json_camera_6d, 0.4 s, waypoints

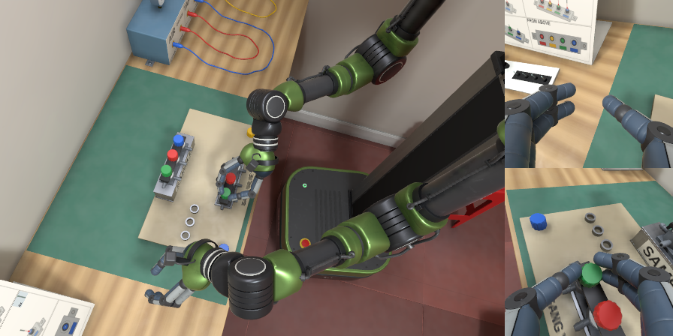R -61 60 866, -66 70 27, -75 -66 -9, 17, tips 0 -16 145, 12 14 146, -12 21 147. L -190 227 693, -80 42 42, -11 -80 59, 30, tips 0 24 146, 12 -23 146, -12 -23 147. Camera 880, 11 -42 -90
{"right": {"position": [-0.061, 0.060, 0.866], "rotation": [-0.118, 0.263, -0.957, -0.745, -0.661, -0.090], "gripper": 0.017, "thumb": [0.000, -0.016, 0.145], "index": [0.012, 0.014, 0.146], "middle": [-0.012, 0.021, 0.147]}, "left": {"position": [-0.190, 0.227, 0.693], "rotation": [-0.584, -0.428, -0.690, -0.108, -0.801, 0.588], "gripper": 0.030, "thumb": [0.000, 0.024, 0.146], "index": [0.012, -0.023, 0.146], "middle": [-0.012, -0.023, 0.147]}}

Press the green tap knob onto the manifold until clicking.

{"right": {"position": [-0.061, 0.060, 0.867], "rotation": [-0.122, 0.273, -0.954, -0.746, -0.659, -0.094], "gripper": 0.000, "thumb": [0.000, -0.004, 0.140], "index": [0.012, 0.007, 0.143], "middle": [-0.012, 0.007, 0.142]}, "left": {"position": [-0.190, 0.227, 0.693], "rotation": [-0.584, -0.427, -0.690, -0.108, -0.802, 0.588], "gripper": 0.029, "thumb": [0.000, 0.024, 0.145], "index": [0.012, -0.022, 0.146], "middle": [-0.012, -0.023, 0.147]}}
